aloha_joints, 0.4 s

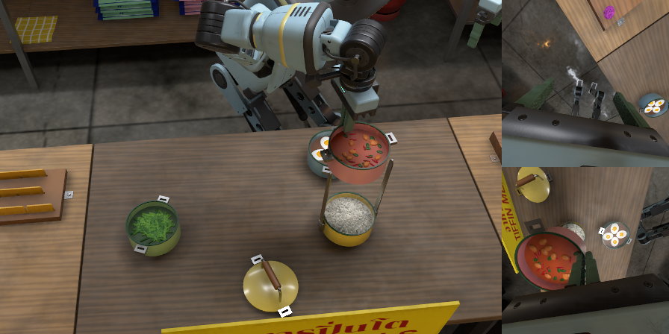R joints 24 138 28 86 137 -100 136, 459 -389 306, 0 0 -100, -88 47 0, 4. L joints 161 26 -90 83 120 -109 62, 506 131 272, 0 0 -100, 0 -100 0, 110. Torso joints 254. Camera 835 -1085 1151, -42 45 -79, 73 68 0
[2.808, 0.453, -1.565, 1.442, 2.093, -1.894, 1.080, 1.00, 0.426, 2.416, 0.491, 1.497, 2.395, -1.751, 2.378, 0.04, 0.254]

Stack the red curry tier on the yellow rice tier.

[2.808, 0.453, -1.564, 1.442, 2.094, -1.894, 1.080, 1.00, 0.374, 2.428, 0.546, 1.469, 2.384, -1.745, 2.462, 0.00, 0.254]
